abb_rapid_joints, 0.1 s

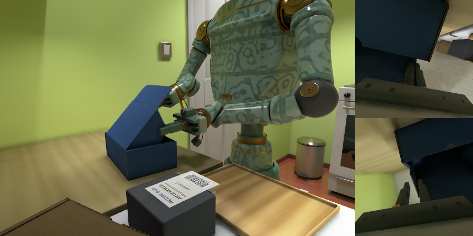R joints 26 25 -64 119 -5 -93 99, 466 -79 144, 92 2 -40, 0 100 4, 22. L joints 34 29 -81 104 -25 -94 128, 491 121 117, 99 8 -10, -9 100 -3, 2. Torso joints 358. Base. Camera 742 677 279, -47 -86 -20, -88 48 -3
T_ROB_R: MoveAbsJ [25.7,24.7,-64.4,119.0,-4.8,-92.8,99.3], vmax, fine, tool0;
T_ROB_R: g_MoveTo 21.9;
T_ROB_L: MoveAbsJ [34.0,29.5,-80.9,103.9,-24.9,-94.4,128.3], vmax, fine, tool0;
T_ROB_L: g_MoveTo 2.2;
Set_torso [358.4];
Set_base [0.0,0.0,0.0];

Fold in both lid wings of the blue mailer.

T_ROB_R: MoveAbsJ [27.5,31.1,-63.9,126.0,2.7,-94.3,92.2], vmax, fine, tool0;
T_ROB_L: MoveAbsJ [34.0,29.2,-80.7,103.6,-24.5,-94.7,127.9], vmax, fine, tool0;
T_ROB_L: g_MoveTo 0.0;
